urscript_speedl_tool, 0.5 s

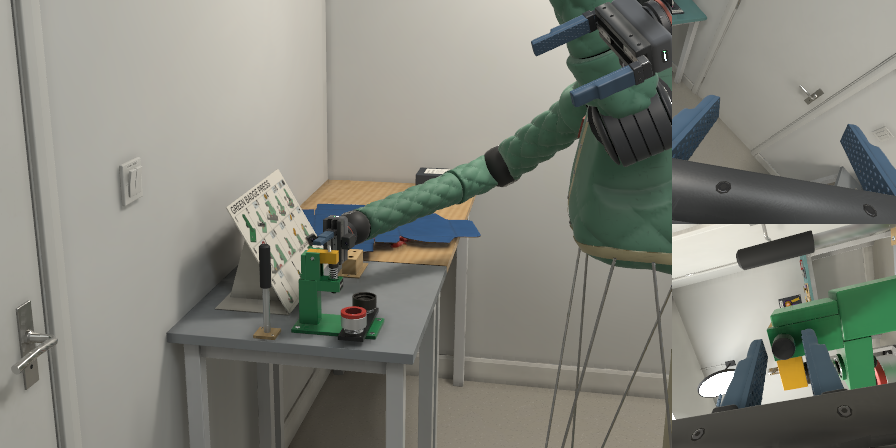R -46 669 2076, -40 0 -92, 0 100 0, 33. L 274 138 1143, -91 40 -5, -22 -41 89, 110. Base. Camera 842, 0 28 96, 100 1 0

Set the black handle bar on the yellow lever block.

speedl(in_tool([0.008, -0.002, -0.041, 0.00, 0.00, 0.00]), a=5) # right
rq_move(179) # right
speedl(in_tool([0.000, 0.000, 0.000, 0.00, 0.00, 0.00]), a=5) # left
rq_move(0) # left
set_base([0.000, 0.000, 0.000])
